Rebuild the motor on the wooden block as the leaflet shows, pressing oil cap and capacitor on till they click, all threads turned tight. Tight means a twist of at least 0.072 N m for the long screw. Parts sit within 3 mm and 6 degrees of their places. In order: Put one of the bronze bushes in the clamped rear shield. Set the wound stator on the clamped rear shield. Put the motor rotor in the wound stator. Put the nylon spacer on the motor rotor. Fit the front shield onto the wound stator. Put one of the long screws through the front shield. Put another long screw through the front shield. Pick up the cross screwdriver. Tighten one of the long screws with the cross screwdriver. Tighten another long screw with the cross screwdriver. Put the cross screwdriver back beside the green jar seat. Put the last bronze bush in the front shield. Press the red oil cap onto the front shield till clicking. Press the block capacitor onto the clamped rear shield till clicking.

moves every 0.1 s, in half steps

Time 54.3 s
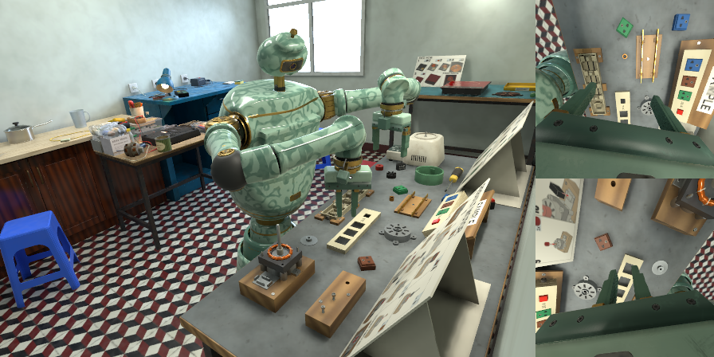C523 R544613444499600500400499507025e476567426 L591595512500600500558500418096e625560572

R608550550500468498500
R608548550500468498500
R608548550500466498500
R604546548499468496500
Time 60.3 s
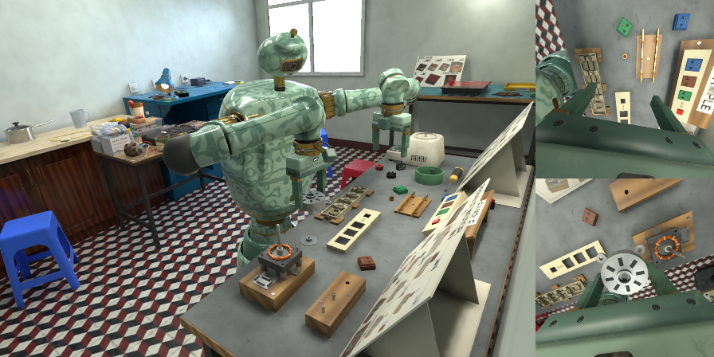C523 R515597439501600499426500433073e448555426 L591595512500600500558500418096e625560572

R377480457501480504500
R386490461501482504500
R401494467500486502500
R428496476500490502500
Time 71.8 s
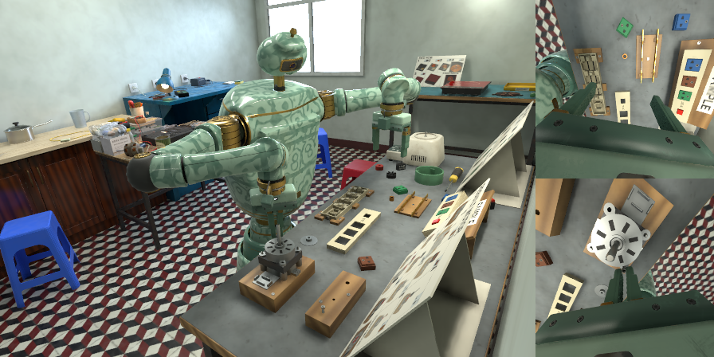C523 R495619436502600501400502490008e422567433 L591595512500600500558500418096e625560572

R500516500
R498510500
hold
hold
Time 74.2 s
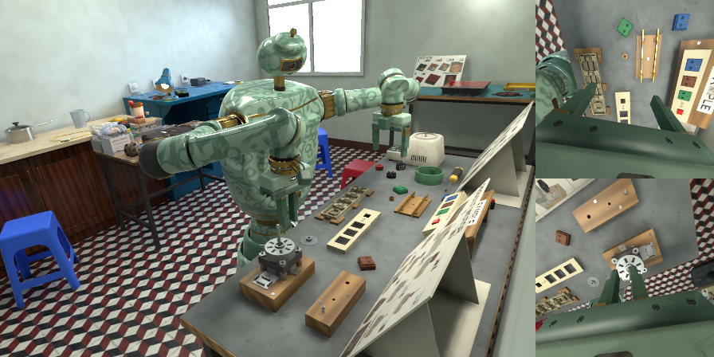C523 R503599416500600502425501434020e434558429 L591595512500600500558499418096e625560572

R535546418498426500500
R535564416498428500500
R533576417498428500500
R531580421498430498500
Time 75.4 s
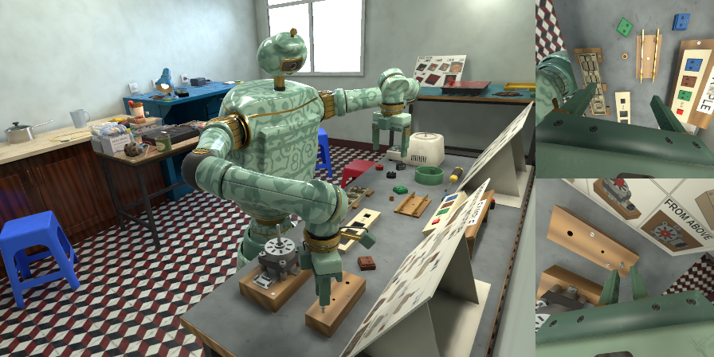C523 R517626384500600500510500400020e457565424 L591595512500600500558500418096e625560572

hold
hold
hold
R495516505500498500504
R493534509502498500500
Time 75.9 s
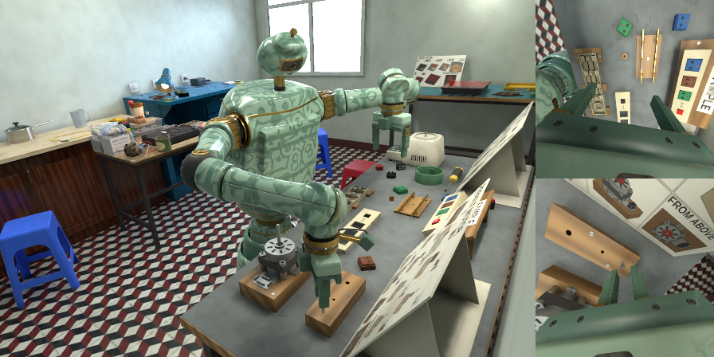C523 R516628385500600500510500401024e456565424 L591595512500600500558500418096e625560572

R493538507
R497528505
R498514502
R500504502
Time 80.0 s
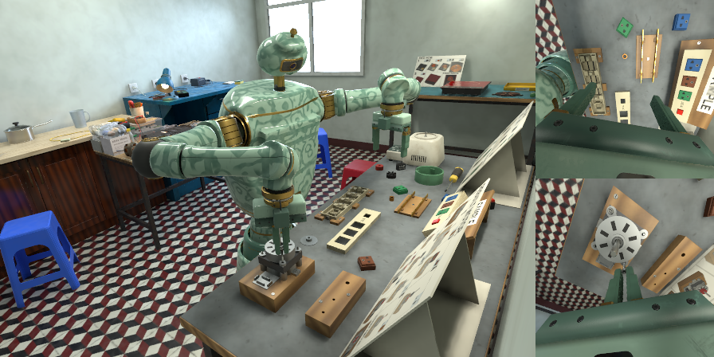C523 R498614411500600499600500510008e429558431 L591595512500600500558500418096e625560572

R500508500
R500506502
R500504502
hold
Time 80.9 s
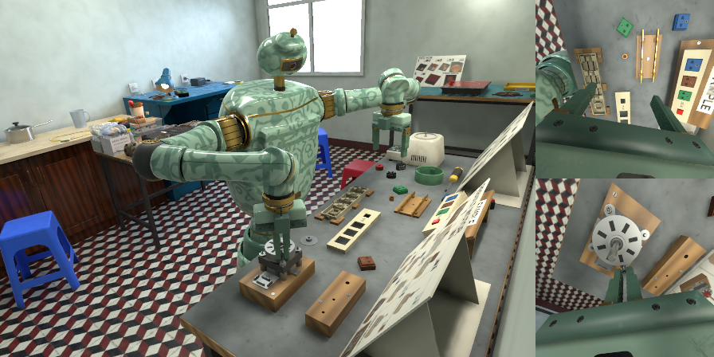C523 R498618411500600499600500510008e429559431 L591595512500600500558500418096e625560572

R500520500
R500514502
R500510502
R500504500
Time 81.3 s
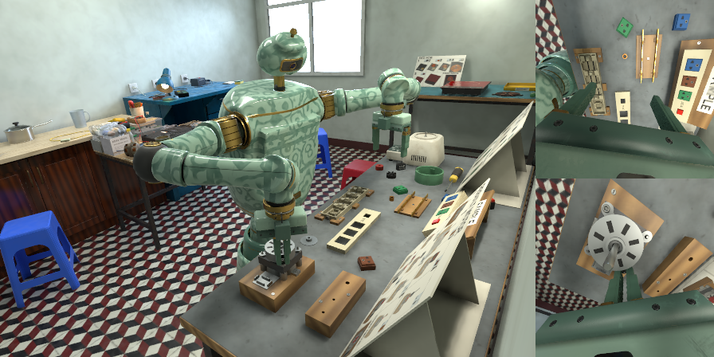C523 R498622411500600499600500509008e429561431 L591595512500600500558500418096e625560572

hold
hold
R500498500498500500512 L519508507500498500460
L541518517500496500460
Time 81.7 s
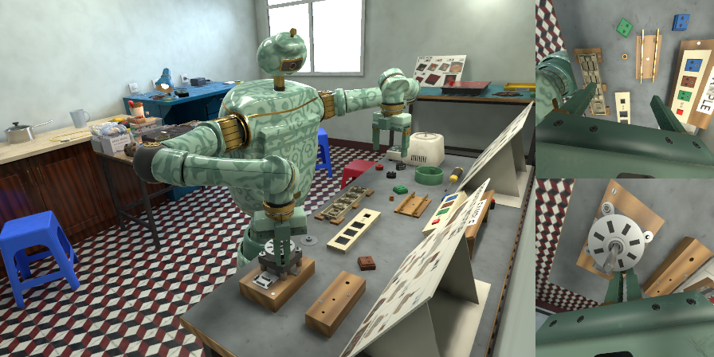C523 R497622411499600499600501510010e429561431 L592596512500600500558500419094e625560573

L567528529500494500460
R500496500 L584536537500492500460
R500482500 L597542541500490500463
R500464502 L603544542500490500500
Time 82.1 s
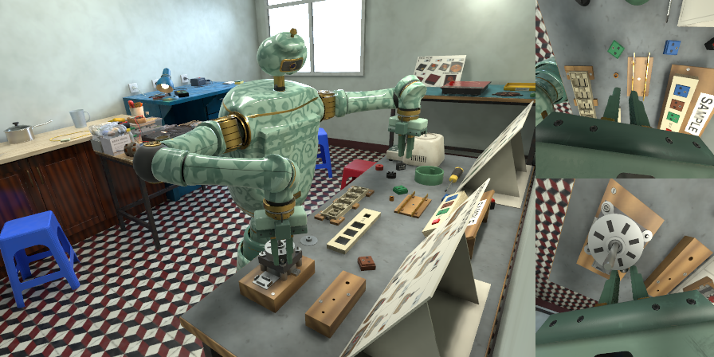C523 R498621411499600499600501510020e429560431 L609603519500600500563500422017e626567587

R498440502 L607546544500490498500
R499420504 L607546546500490498500
R501408518 L607546546500488498500
R503410538502502500500 L607546546500488498500e491532534
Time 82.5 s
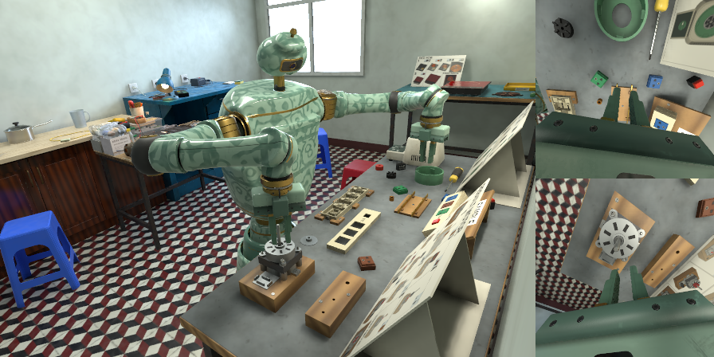C523 R498605413500600498600500510020e428555431 L632613528500600499569500427017e625574598

R504434556 L607548546502490498500
R503462566502502500500 L605546544502490500500
R502484556502502500500 L598540539500490498500
R501492538502502500500 L583536533500492498500
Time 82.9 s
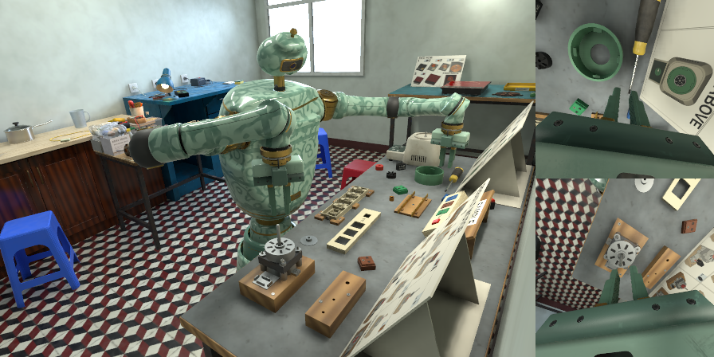C523 R499595425500600499600500508020e428552432 L654623537499600500574501433017e624579601

R501496520 L562526524500494498500
Re498492502 L540516515
R498500502 L519506505
L504502501500498498500
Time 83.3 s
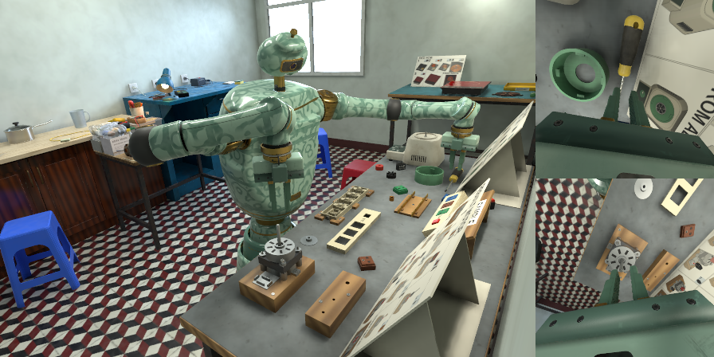C523 R499595427500600500600500508020e428551432 L664627541500600500576500434017e624581600

hold
hold
hold
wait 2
L494514501
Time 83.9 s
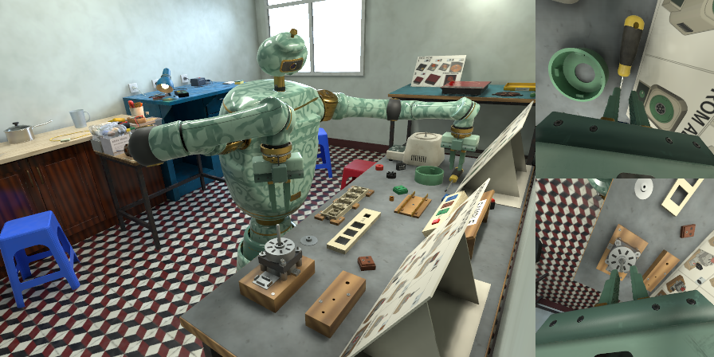C523 R499595427500600500600500508020e428551432 L664627540500600500576500435017e624581600

L488530504500498500500
L491540505
L494542503
L498544500
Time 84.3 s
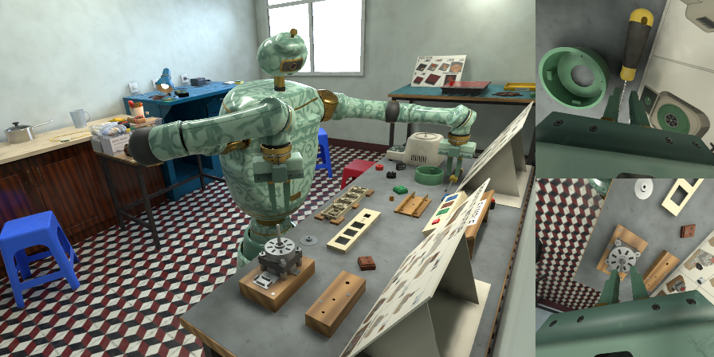C523 R499595427500600500600500508020e428551432 L663634541500600500577500436017e623584601

L498542500
L498536500
L500526500
L500512500
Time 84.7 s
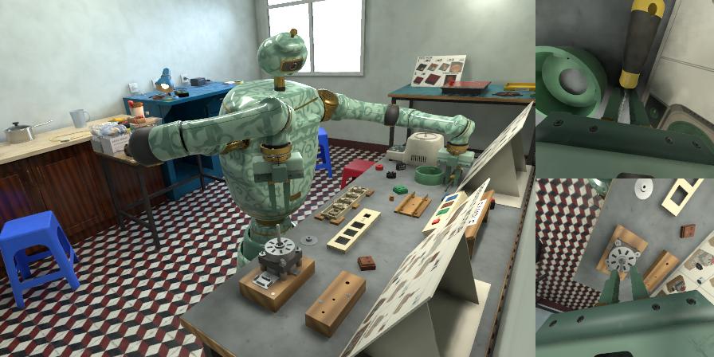C523 R499595427500600500600500508020e428551432 L662642541500600500577500436017e622587601

hold
hold
L498502500500500500483
hold
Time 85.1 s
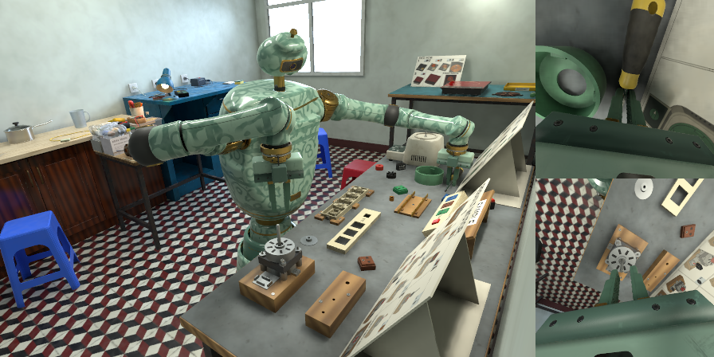C523 R499595427500600500600500508020e428551432 L663643541500600500577500436006e622587601

hold
hold
L498502502500500500500
hold
hold
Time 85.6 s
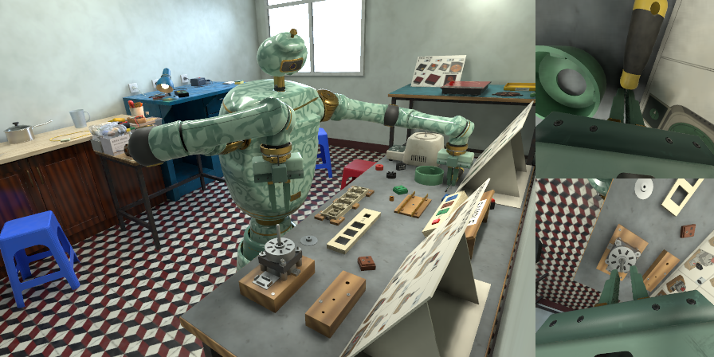C523 R499595427500600500600500508020e428551432 L663643541501600500577499436005e622587601

R500498502500500500536 L498484502
L498462500
L498428498500504500500
L489408493502512498500
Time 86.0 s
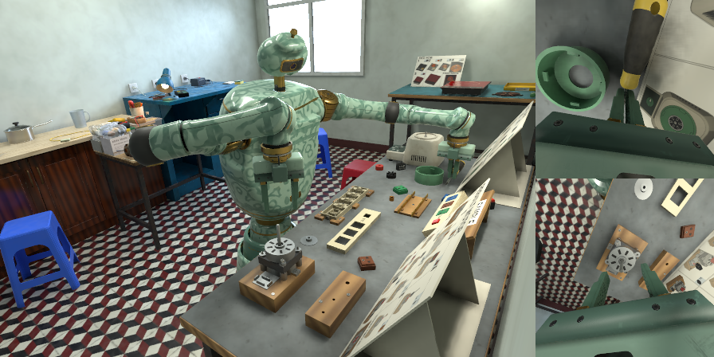C523 R499595427500600500600500508056e428551432 L662633541501600500576499434005e623585602

L464412477505532493500
L440430460509556489500
L429446451510568484500
L424456448510572484500
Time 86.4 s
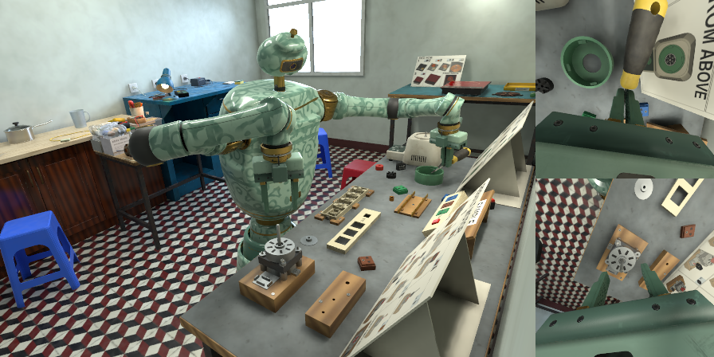C523 R499595427500600500600500508056e428551432 L650619533512599503544498410005e624580600

L422460446508572483500
R502498502 L424460446504572483500
R515490508506504499500 L424458446502572484500
R533478518512506498500 L424458444499572482500
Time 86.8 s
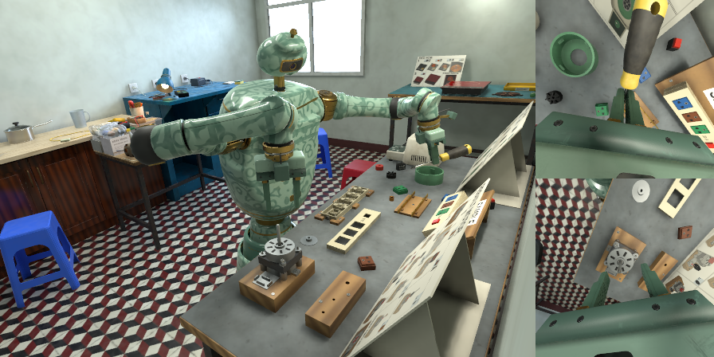C523 R501594428500600503600499506056e429551432 L633611521525597497492499400005e625579593

R556466526518508498500 L423460442498572482500
R576456536526512496500 L421460440494572483500
R589448542530514496500 L421460440492572483500
R595442545534514495500 L419460441490572485500e495522452
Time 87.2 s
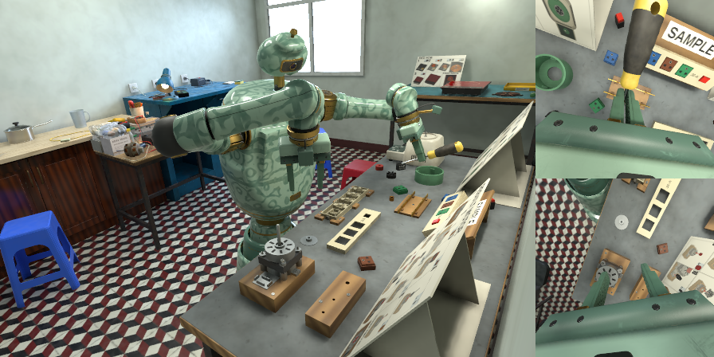C523 R515586434503598519600498498056e443546429 L619604510531593480448499415005e626579584

R597440547534516495500 L417458441486572488500e491530447
R597440547534516495500 L415460441484570490500e489534447
R599440547533516493500 L415460441482570490500e484538442
R599438547535516493500 L413458441483572492500e479544436
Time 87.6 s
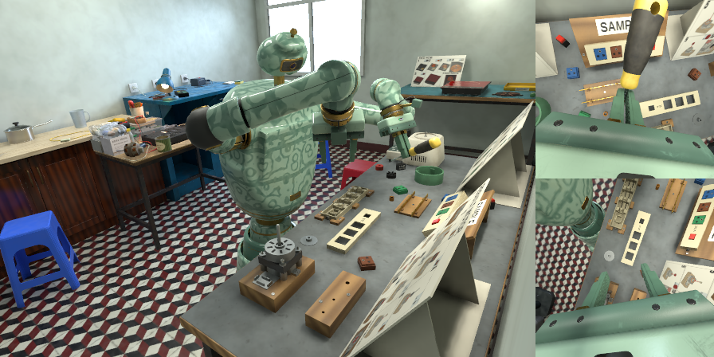C523 R538571445510589544599496485056e462543428 L599594496520586453409499459005e623586572

R599438547536516495500 L411458442481572495500e470548431
R597438545534516495500 L409460444481570497500e464550428
R588444540530516496500 L412460446480568499500
R573454534525514494500 L416462451482564501500
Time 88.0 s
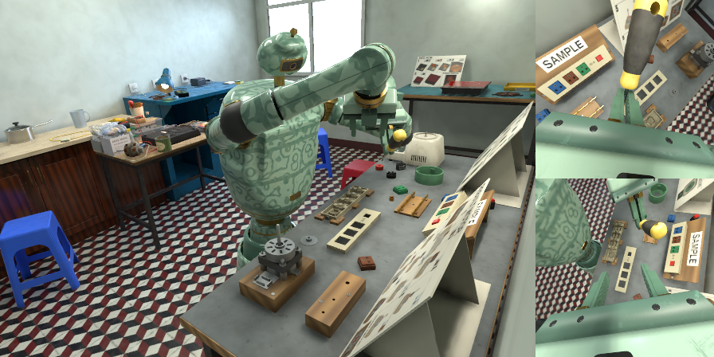C523 R556560453516578561597499475056e481542432 L582587486498580439400500504005e616595557

R554466525520510495500 L434470463486550502500
R534476515512506496500 L455480478490534501500
R518486510506504497500 L476488489494518501500
hold
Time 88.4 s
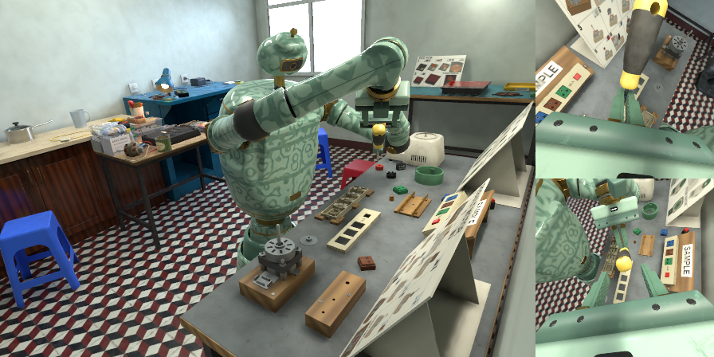C523 R565554456521571567596500470056e488542434 L572582480480575437405500531005e610599549

hold
hold
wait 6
L500500502
hold
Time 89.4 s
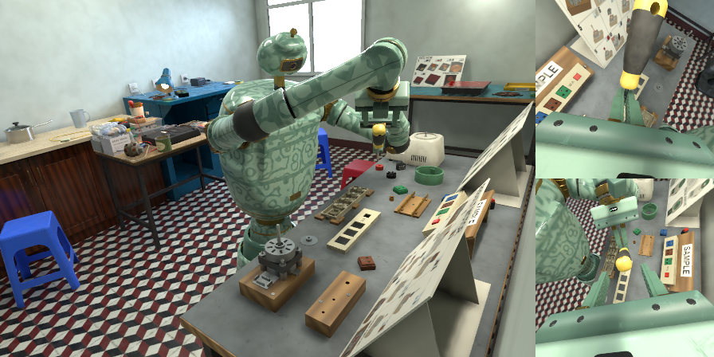C523 R564555456522571567595499470056e487542434 L572582480480575437405500531005e610599549

L498498502
L498498502
R498500502
R501512510504500499500
R503524522
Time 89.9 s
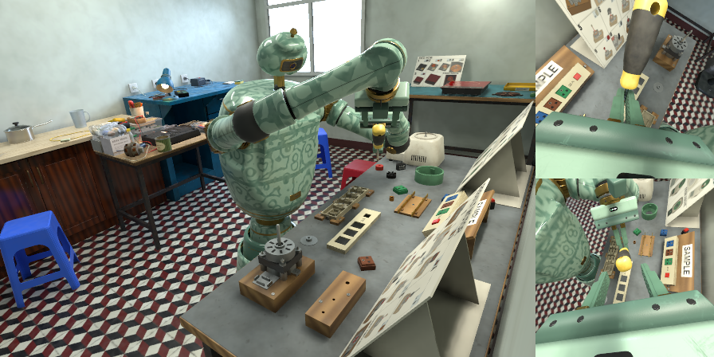C523 R565556457522570568595500470056e487543433 L572582480480575437405500531005e610599549

R504532530504500499500
R507536535
R509538539
R511534539
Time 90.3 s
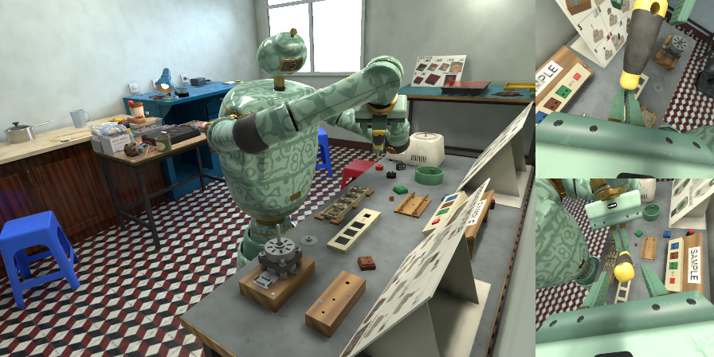C523 R566562463522569569595500470056e487549432 L572582480480575437405500531005e610599549

R508526531
R505520522
R502510512
hold
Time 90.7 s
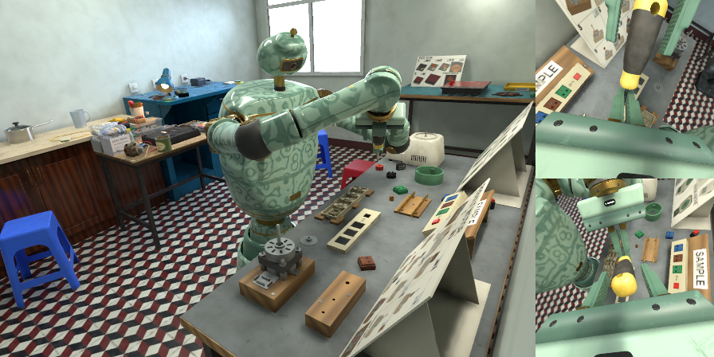C523 R568568469522569569595500470056e488552431 L572582480480575437405500531005e610599549

R498498502500500498500
hold
hold
R500498500500500500460
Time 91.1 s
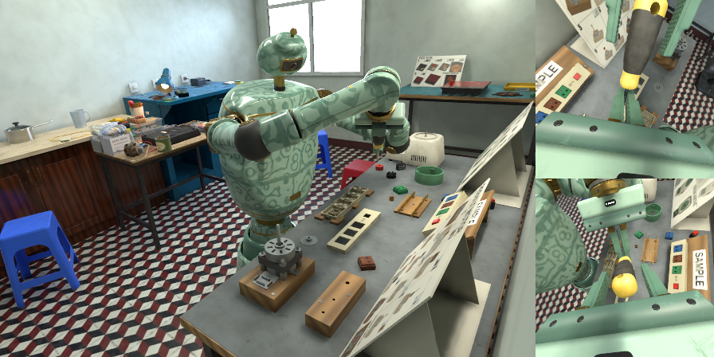C523 R568568469522569569595499470056e487552431 L572582480480575437405500531005e610599549

R500500500500500500460
R498500500500500500460
R498500500500500500490
R498498500500500500490
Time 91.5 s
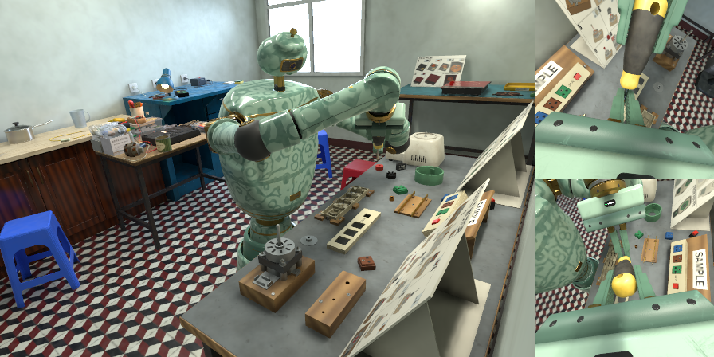C523 R568568469522569569595499470032e487552431 L572582480480575437405500531005e610599549

R498498502500500500490
hold
L500498502498500500500
hold
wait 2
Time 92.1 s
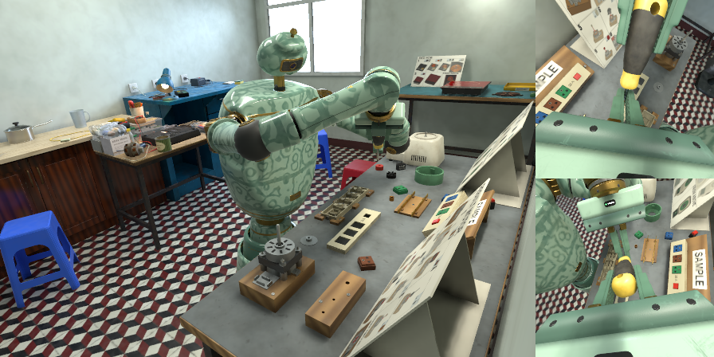C523 R568568469523569569595499469032e487552431 L572582480480575437405500531005e610599549

L498498500500500500540
L498498500500500500540
L498498500500500500540
L498498502498500500512
